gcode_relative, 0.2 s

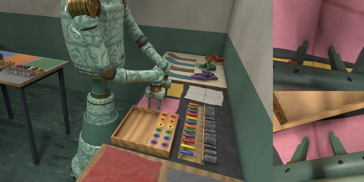R 358 -37 27, -1 0 -100, -99 12 1, 49. L 380 142 25, -1 1 -100, -99 13 1, 49. Base. Camera 464 -1114 646, -18 88 -43, 97 22 5

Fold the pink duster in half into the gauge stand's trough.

T1 G91 G1 X0.1 Y-0.3 Z-5.3
T2 G91 G1 X0.1 Y-0.1 Z-5.9
